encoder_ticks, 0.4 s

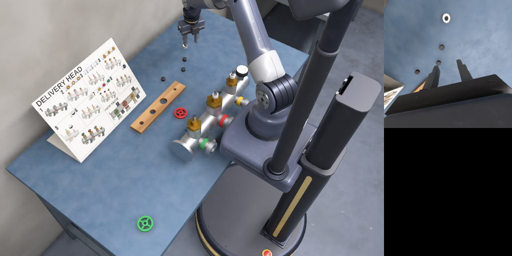R joints 23 56 66 0 56 4, 577 -219 934, 3 -1 -100, -45 -89 0, 44. Torso joints 578. Base. Camera -166 812 2026, 33 -48 -81, -81 -59 2
2309,2686,2799,2047,2688,2091,44,578,0,0,2048

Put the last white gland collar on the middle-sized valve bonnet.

2335,2867,2509,2050,2788,2057,44,578,0,0,2048
